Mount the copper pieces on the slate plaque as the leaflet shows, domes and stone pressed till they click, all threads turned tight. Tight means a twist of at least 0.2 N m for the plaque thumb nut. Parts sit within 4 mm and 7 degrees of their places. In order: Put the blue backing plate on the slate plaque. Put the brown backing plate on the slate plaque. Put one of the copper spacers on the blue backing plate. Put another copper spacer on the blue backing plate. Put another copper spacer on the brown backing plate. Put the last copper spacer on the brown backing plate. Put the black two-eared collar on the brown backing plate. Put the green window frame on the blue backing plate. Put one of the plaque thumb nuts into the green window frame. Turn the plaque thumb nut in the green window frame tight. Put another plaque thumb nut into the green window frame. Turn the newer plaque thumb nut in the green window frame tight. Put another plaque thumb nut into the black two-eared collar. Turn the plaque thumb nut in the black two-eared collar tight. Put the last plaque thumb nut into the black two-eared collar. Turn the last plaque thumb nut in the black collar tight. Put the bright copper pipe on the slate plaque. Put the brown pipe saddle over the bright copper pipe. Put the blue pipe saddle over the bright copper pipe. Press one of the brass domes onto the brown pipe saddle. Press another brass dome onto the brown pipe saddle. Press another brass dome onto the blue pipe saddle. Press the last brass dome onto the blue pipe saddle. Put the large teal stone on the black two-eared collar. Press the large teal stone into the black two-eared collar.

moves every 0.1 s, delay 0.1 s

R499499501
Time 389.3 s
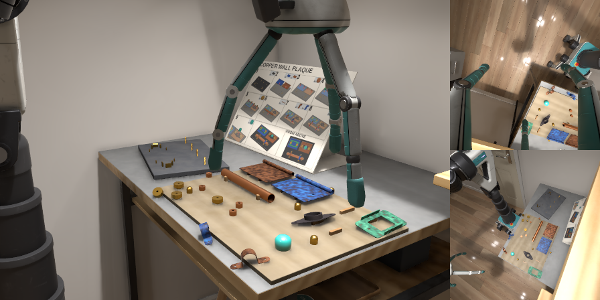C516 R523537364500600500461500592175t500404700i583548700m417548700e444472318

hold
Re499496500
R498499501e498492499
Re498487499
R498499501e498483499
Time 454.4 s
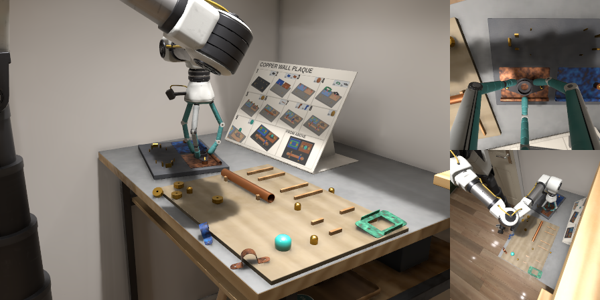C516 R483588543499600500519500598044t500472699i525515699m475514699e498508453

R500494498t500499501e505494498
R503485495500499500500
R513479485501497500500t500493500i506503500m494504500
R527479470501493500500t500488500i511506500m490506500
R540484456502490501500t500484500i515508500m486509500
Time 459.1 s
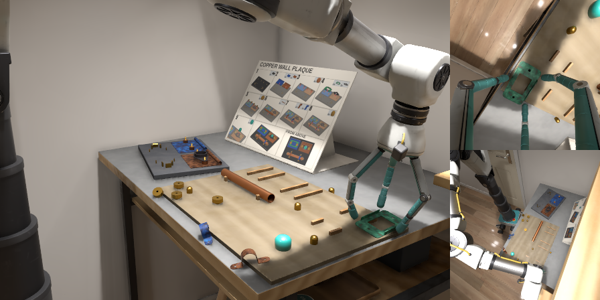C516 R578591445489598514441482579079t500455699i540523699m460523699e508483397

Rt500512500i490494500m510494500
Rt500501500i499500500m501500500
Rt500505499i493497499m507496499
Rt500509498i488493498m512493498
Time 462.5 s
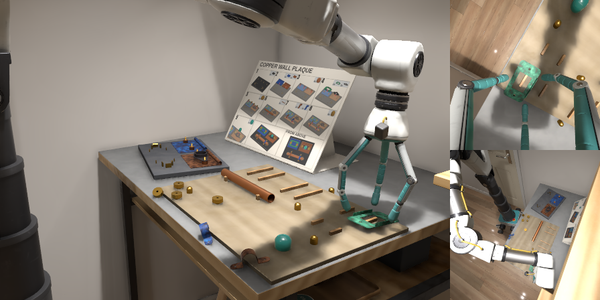C516 R575591450490599494445499583085t500451699i542524699m457525700e509486406

R498505499t500508500i493496500m507496500
Rt500512500i490494500m510494500
R498500500t500512500i490494500m510494500
R498499500t500501500i500499500m505497500
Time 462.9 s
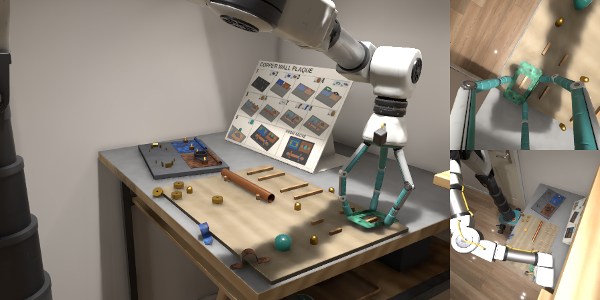C516 R575592450490599494445500583071t500458700i536522700m464522700e509487407

Rt500504499i495496499m504496499
Rt500509498i490492498m508493498
Rt500513498i486491497m511491497
hold
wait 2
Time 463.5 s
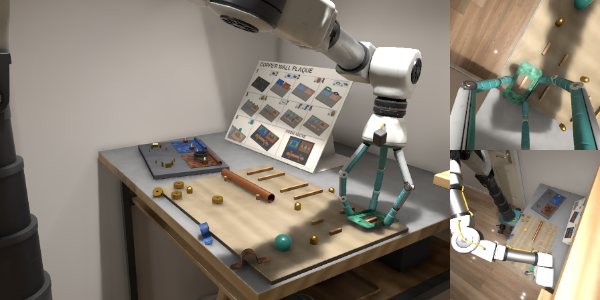C516 R575592450490599494445500583068t500459699i534522699m466521699e509487407

R497487501500501500500i488490497e501494499
R495476504500503500500e502489495
R484468517500508499500e502484489
R471468533499514498500e501488491
R459475548499520498500
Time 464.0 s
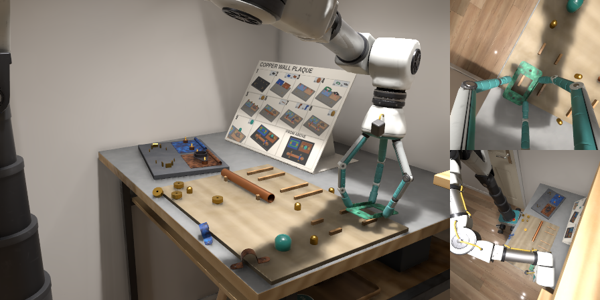C516 R574587452491599495448500585068t500459699i534521699m466521699e510483404

R453484558499524498500t500512498i489489497m511491497
R449492562499526498500
R448496563499526498500
R448497564499527498500
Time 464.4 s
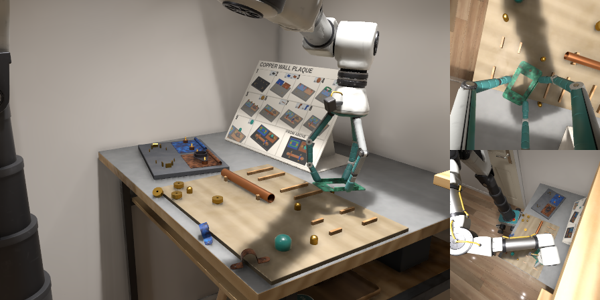C516 R557581472492600495475503597068t500458699i534521699m467521699e510483405

R448498563499527497500e503512528
R447498564499527498500i489490498m510491498
R447498564499527498500
R448498564500527498500
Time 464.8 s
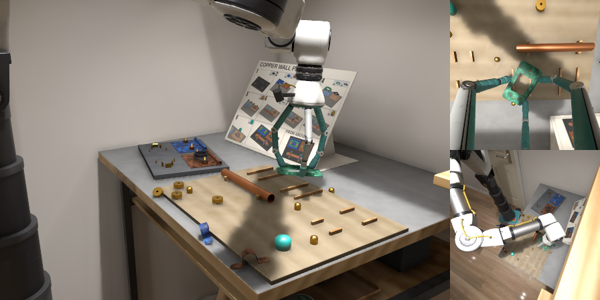C516 R540581494494600496506504600068t500458699i534521699m467521699e510488415

R448499563500527498500
R448499563500527498500
R448498563500527498500i489489498m509490498
R448498563500527498500e490517552
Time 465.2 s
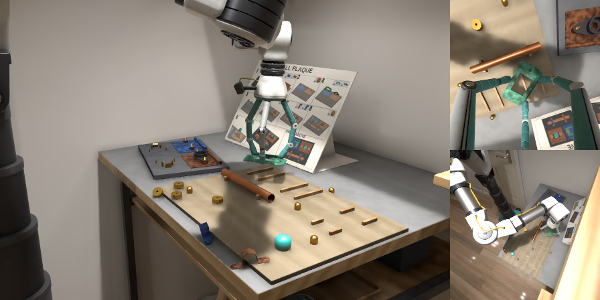C516 R525581513495600497533504594068t500458699i534521699m467521699e509493426

R448498563500526497500e487515554
R449498563500526497500e483515557
R448498563500527498500e479515558
R448499563501527498500e476514559
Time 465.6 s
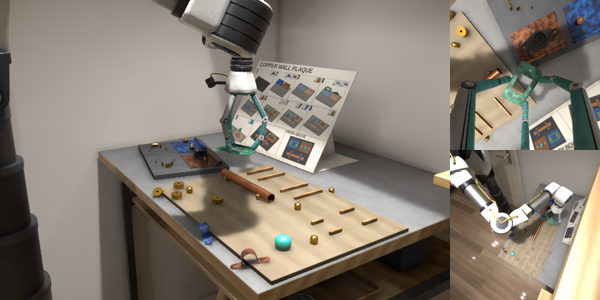C516 R505581537498600498564503577068t500458699i534520699m466520699e503501450

R448499563501527498500
R448499563501527498500i491489497m509490498
R448499563501526498500
R451501559501523498500
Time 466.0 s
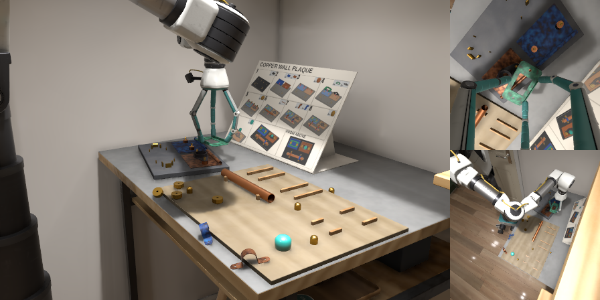C516 R488581559499600499585502553068t500458699i534520699m466520699e492505471

R456504553501518498500
R467508538501511498500
R479511524501506499500
R490509511e490499511
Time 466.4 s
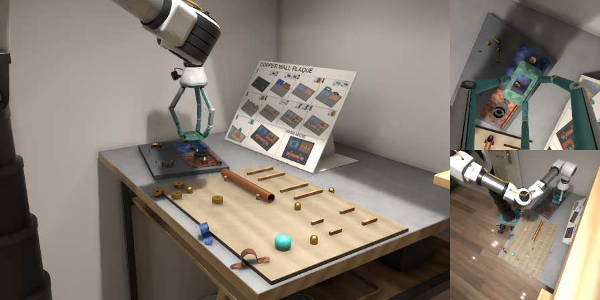C516 R474583575500600499594500535068t500458699i534520699m466520699e479506485

R496505504
hold
Ri491489498m508490498
hold
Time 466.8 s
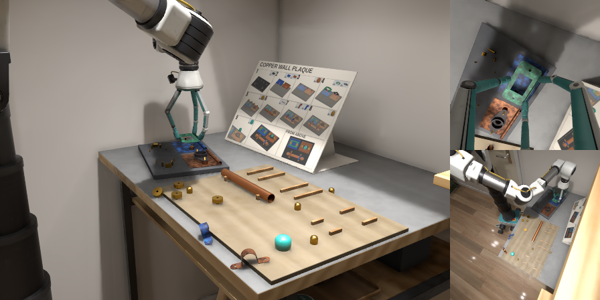C516 R473585577500600499594500534068t500458699i534520699m466520699e479506486

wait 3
R499499499
hold
hold
Ri492488498m507490498
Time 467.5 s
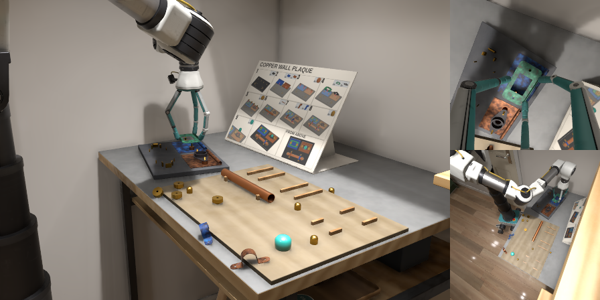C516 R473585577500600500594500534068t500458699i534520699m466520699e479506486

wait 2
R499499500
R499500501
R500501501
R500503501
R500504500
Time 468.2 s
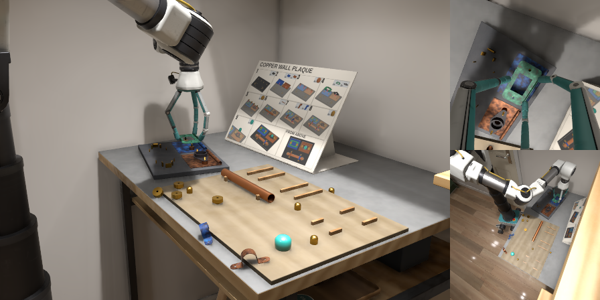C516 R473586577500600500594500534068t500457699i534520699m466520699e479506486

R499505500
R498506499t500507499i496494499m503495499
R498506499t500501500i500500501m500500501
R499505499t500499500i501501500m499501500
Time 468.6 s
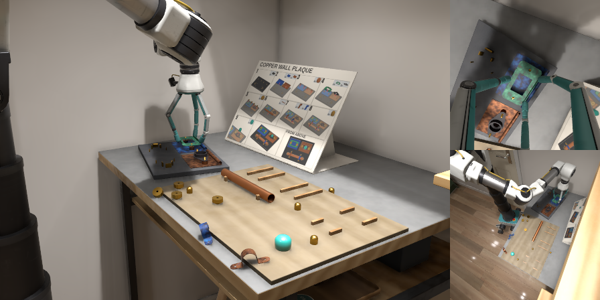C516 R473588577500600500594500534069t500457699i535520699m466520699e478507486

R499502500t500498500i502501500m498501500
Rt500498500i502501499m498501499
Rt500497500i503501500m497501500
Rt500497500i505502500m495503500
Rt500498500
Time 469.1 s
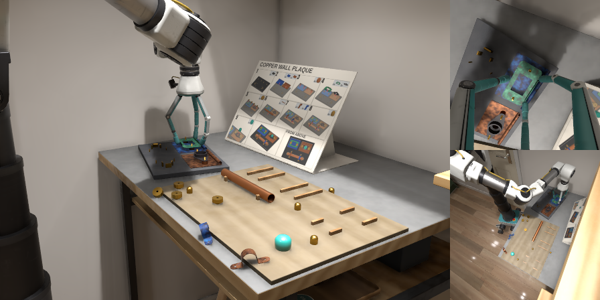C516 R474589577500600500594500534074t500454699i537521699m464521699e477507486

Rm497502500
Ri501501500m497501500
R499498499
R499490498500499500500
R499482494500495500500t500503500i497499500m502499500
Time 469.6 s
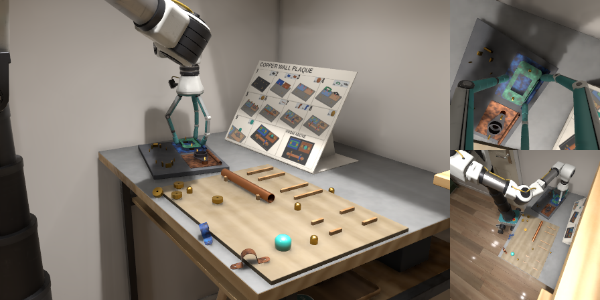C516 R473589577500600500594500534082t500453699i541523699m459524699e478507486

R498478481500484500500t500508500i493496500m508496500
R497480465500470500500t500512500i490494500m510494500
R497485450500456500500t500512500i490494500m510494500e537495457
R497490442500446500500t500512500i490494500m510494500e540492449
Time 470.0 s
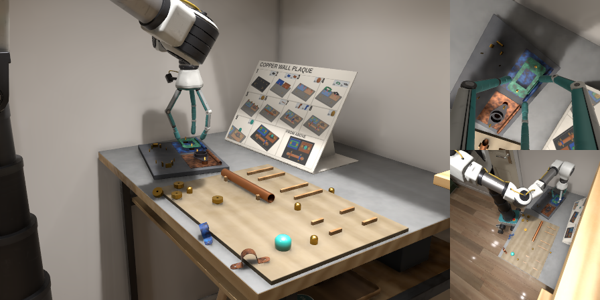C516 R473583572501600500588499548067t500460699i535520699m465520699e483506481

R497494438499441500500t500511500i490494500m510494500
R497497436499439500500t500502500i497498500m503498500
R496499435498438500500t500506499i492495498m508495498
R496499435498438500500t500502500i498499500m502499500
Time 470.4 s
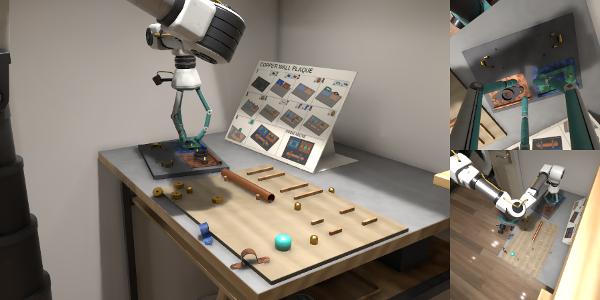C516 R473581549501600501531498595043t500472699i524513699m476514699e499503458

R496499436498438501500i497498500m503498500e525481449
R497499436498438501500t500506499i493496499m507496499e523478448
R497499436499438501500t500501500i499500500m501500500e520476447
R497499436499438500500t500499501i502501501m499501501
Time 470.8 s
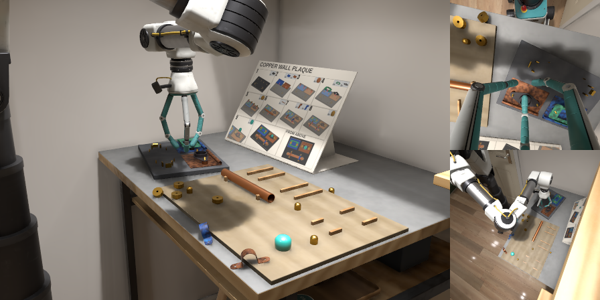C516 R473581527501600501460500591028t500479698i517510698m482510698e507496441

R497500436499439500500
R496501437499440500500
R496503443499448500500
R496505451499459500500
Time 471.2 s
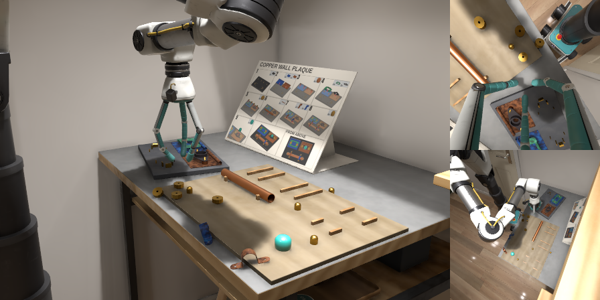C516 R473581508501600501413500550035t500476700i521512700m479512699e510491427

R497509465499475500500
R498512478499487500500
R498509490
R499505496
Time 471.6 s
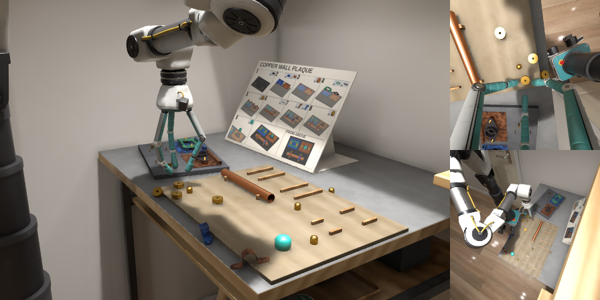C516 R472585494501600500401500514035t500476700i521512700m479512699e510488415

hold
hold
hold
R499504501
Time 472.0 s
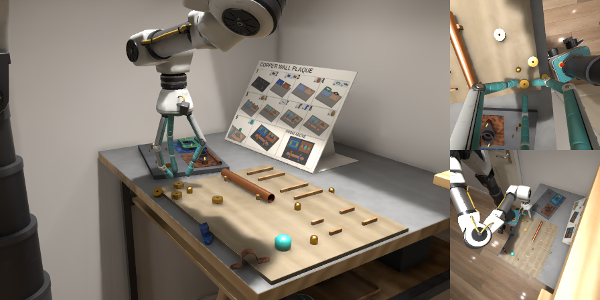C516 R472586493501600500401501514035t500476700i521512700m479512699e510488415

R499510501500500501500
R499514501
R500515500
R500513500
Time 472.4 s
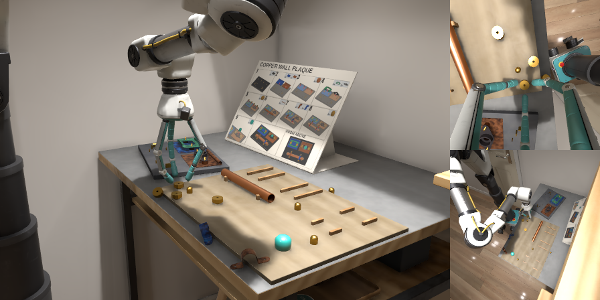C516 R472589494500600500401500514035t500476700i521512700m479512699e510490415

R499509500t500504500i497499500m502499500
R499505500t500509500i492496500m507496500
R498503500t500502499i498499499m502499499
Rt500506498i493496498m508496498
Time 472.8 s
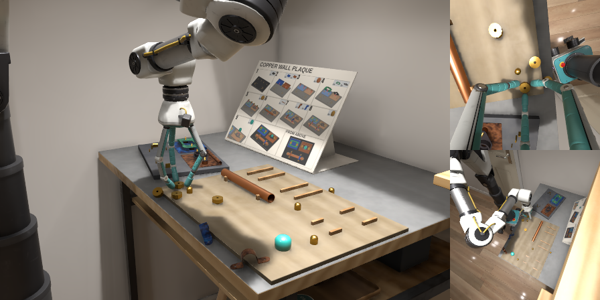C516 R472592494499600500401500514025t500482700i517510700m483510700e509491416

Rt500510497i488493496m513493496
R499499500t500513497i485491496m515491496
Rt500509498i489494497m511493497
Ri488493496
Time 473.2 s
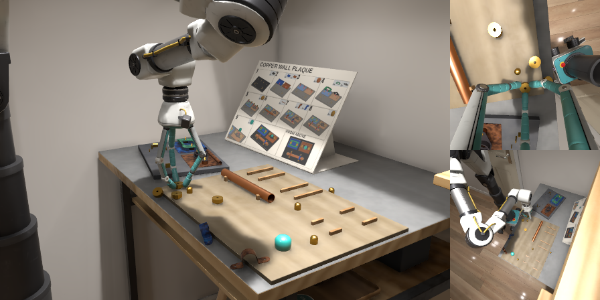C516 R472593494500600500401500514019t500484699i514508699m486508699e509492416

Rm511494496
Rm512494496
hold
R499493501t500509497i487492495m513493495
R499482501500499500500t500510497
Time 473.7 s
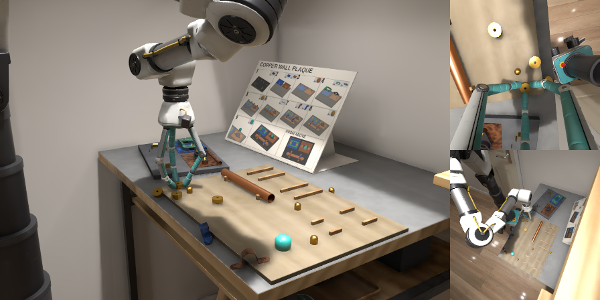C516 R472593494499600500401499514020t500484699i514508699m486508699e509491416

R498472512500493500500
R497467530500484500500i486492495e508485527
R496470552500474500500
R496479568500467499500
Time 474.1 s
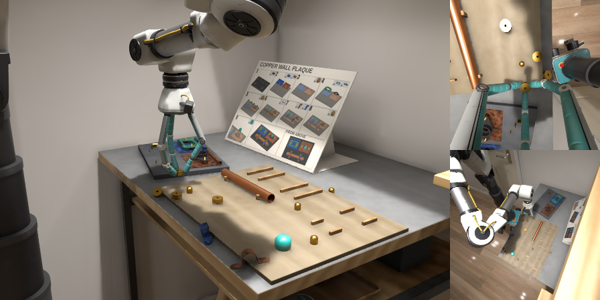C516 R472583502499600500400499498019t500484699i514508699m486508699e511487423

R496487576500463499500
R495493579500461499500
R495496580500460500500
R495498580500460500500
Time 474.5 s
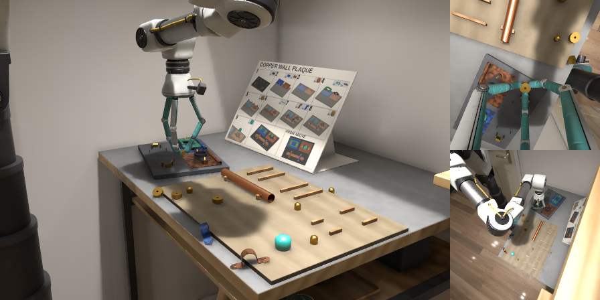C516 R471580528500600499411500455019t500484699i514508699m486508699e509486449

R496498581501460500500
R495498581501460500500
R495498580501460500500
R495499580501460499500
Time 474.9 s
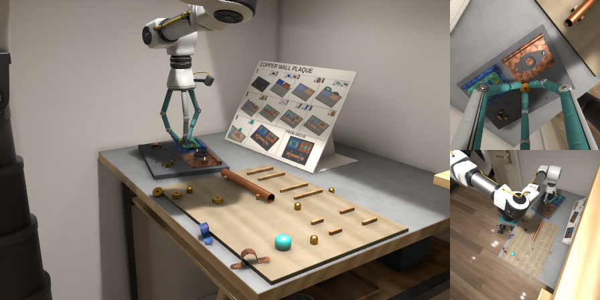C516 R469580556499600499441499420019t500484699i514508699m486508699e500484474

R496500577501462499500
R495502572501468499500
R496505559502477500500
R497510540502487500500m514494495
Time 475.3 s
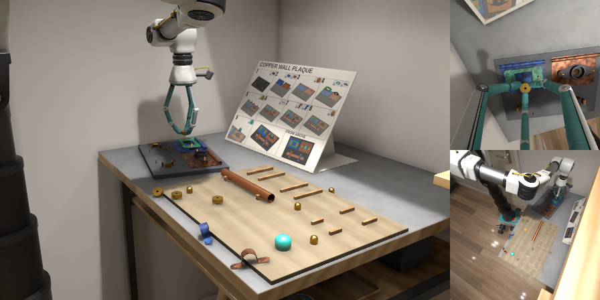C516 R468581581499600499476499403019t500484699i514508699m486508699e484484494

R499511521501494499500
R500507508501498499500
hold
R499500500
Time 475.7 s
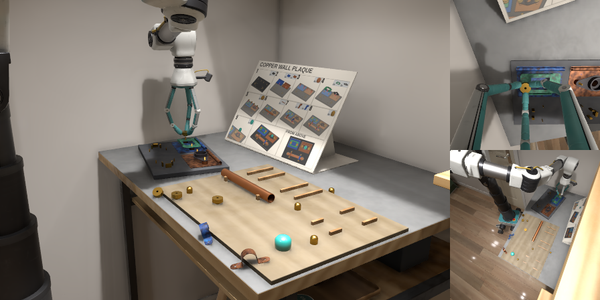C516 R468584586500600499481499402019t500484699i514508699m487509699e478485499

hold
hold
R498498500e499497502
R498498500500498499500
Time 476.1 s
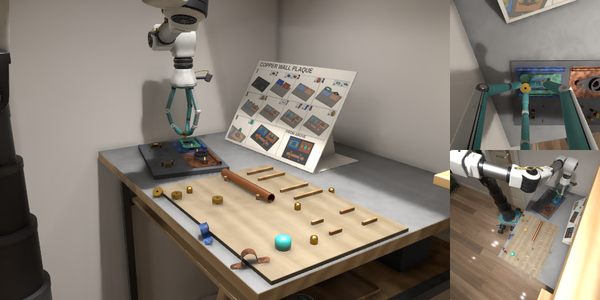C516 R468585586500600500481500402019t500484699i514508699m487509699e478485498

R498500500500492500500
R497502499500485500500
R498504499500480500500
R498504499500478500500
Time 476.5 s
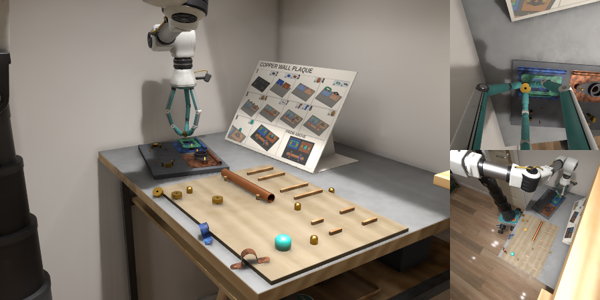C516 R467585586500600500495500400019t500484699i514508699m487509699e478485499

R499504499500481500500
R499503500500489500500
R499502500500516500500
R499501500500544500500e497503501
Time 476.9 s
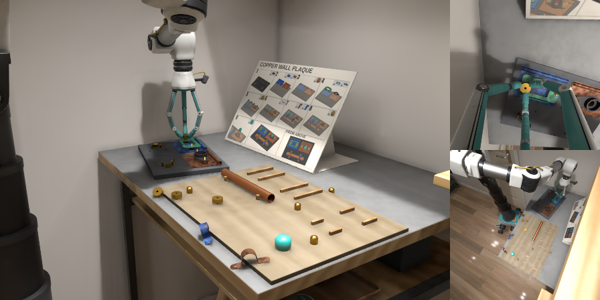C516 R467587586500600500506500400019t500484699i515508699m487509699e478486499

R499499500500564500500
R499499500500572500500t500509497i485494494m512492495
R499499500500575499500t500508498i486495495m510492496
R499499500500575499500t500509498i484494495m512492496e497507499
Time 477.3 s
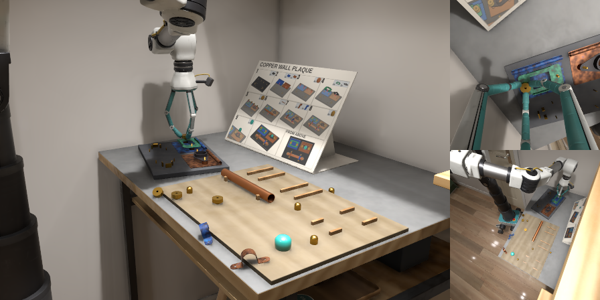C516 R468587586500600500434500425019t500484699i515508699m487509699e477488498

R499499500500575500500
R499499500500575500500
R499499499500576500500e497508499
R499499499500576500500
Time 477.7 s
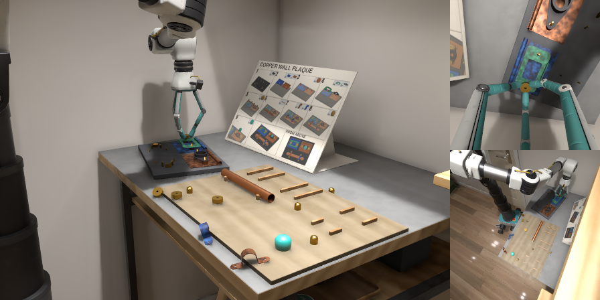C516 R468587586500600500400500493019t500484699i515508699m487509699e477490498

R499499499500576500500
R499500499500576500500e496509499
R499500499500576499500
R498499499500575499500
